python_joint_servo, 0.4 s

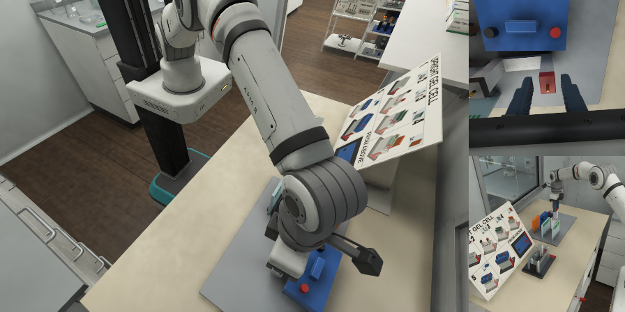R joints 35 55 58 0 67 -36, 637 -407 114, 0 -1 -100, 2 -100 1, 37. Torso joints 535. Base. Camera 619 -564 550, -33 56 -76, 86 51 0
arm.servo_j([0.612, 0.956, 1.009, -0.008, 1.171, -0.629])
arm.gripper.move(0.037)
torso.move(0.535)
base.move(0.000, 0.000, 0.000)

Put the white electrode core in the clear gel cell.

arm.servo_j([0.612, 0.967, 1.016, -0.008, 1.152, -0.628])
